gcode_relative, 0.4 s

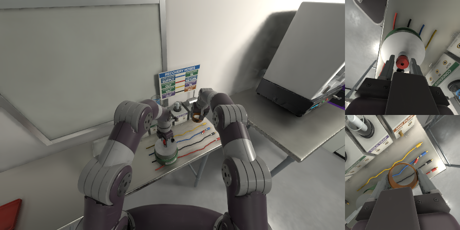R 661 -146 226, 32 2 -95, 7 -100 0, 76. L 491 58 157, -1 -1 -100, 79 62 -1, 43. Base. Camera 27 2 819, 73 2 -69, 3 -100 0

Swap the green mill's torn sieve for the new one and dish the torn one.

T1 G91 G1 X0.0 Y0.0 Z0.0 A0.0 B0.0 C0.0 S66.7
T2 G91 G1 X0.2 Y-0.1 Z-0.9 A0.3 B0.2 C18.8 S42.7
